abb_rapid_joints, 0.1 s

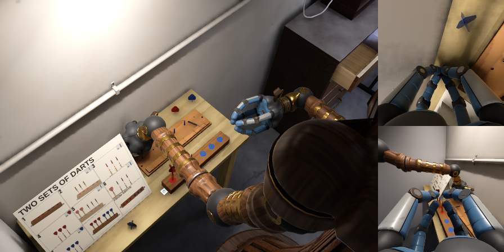R joints -21 -22 31 97 103 -81 33, 452 -124 256, 34 94 0, 67 -25 -70, 22, tips 0 -20 179, 21 0 179, 0 21 179, -21 0 179. L joints -18 16 9 66 -18 -54 80, 767 156 38, 48 13 -87, -36 -87 -33, 7, tips 0 13 179, 13 0 179, 0 -13 179, -14 1 179. Torso joints 712. Base. Camera 46 575 1431, 37 -40 -84, -70 -71 3
T_ROB_R: MoveAbsJ [-20.6,-21.8,30.8,97.3,102.9,-80.6,33.1], vmax, fine, tool0;
T_ROB_R: g_MoveTo 21.6;
T_ROB_R: Set_thumb [0.0,-20.3,178.6];
T_ROB_R: Set_index [20.6,0.0,178.9];
T_ROB_R: Set_middle [-0.3,20.9,178.8];
T_ROB_R: Set_ring [-20.9,-0.3,178.9];
T_ROB_L: MoveAbsJ [-18.5,15.6,8.6,65.6,-17.7,-54.3,80.2], vmax, fine, tool0;
T_ROB_L: g_MoveTo 6.5;
T_ROB_L: Set_thumb [0.0,13.4,178.8];
T_ROB_L: Set_index [12.6,-0.2,179.4];
T_ROB_L: Set_middle [0.1,-12.8,179.3];
T_ROB_L: Set_ring [-13.9,0.5,179.2];
Set_torso [711.5];
Set_base [0.0,0.0,0.0];

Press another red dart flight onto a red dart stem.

T_ROB_R: Set_thumb [0.0,-20.5,178.6];
T_ROB_R: Set_index [20.9,0.0,179.0];
T_ROB_R: Set_middle [-0.3,21.1,178.9];
T_ROB_R: Set_ring [-21.1,-0.3,179.0];
T_ROB_L: MoveAbsJ [-18.5,15.6,8.6,65.5,-17.7,-54.2,80.1], vmax, fine, tool0;
T_ROB_L: g_MoveTo 0.0;
T_ROB_L: Set_thumb [0.0,9.2,176.6];
T_ROB_L: Set_index [4.6,-0.3,175.0];
T_ROB_L: Set_middle [-0.5,-4.7,174.9];
T_ROB_L: Set_ring [-5.9,0.1,175.1];
